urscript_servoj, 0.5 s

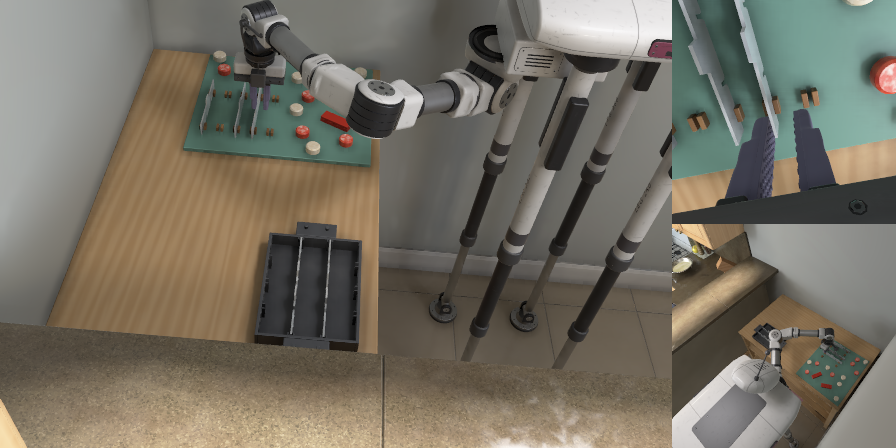R joints -48 104 88 101 76 89 37, 741 -37 95, 0 0 -100, -100 1 0, 16. Torso joints 598. Base. Camera 602 1287 1140, -4 -68 -74, -100 -3 8
servoj([-0.8302, 1.8170, 1.5418, 1.7685, 1.3216, 1.5497, 0.6462])
rq_move(218)
set_torso([0.598])
set_base([0.000, 0.000, 0.0000])

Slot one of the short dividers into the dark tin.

servoj([-0.6902, 1.7996, 1.5814, 1.7030, 1.3447, 1.5255, 0.5793])
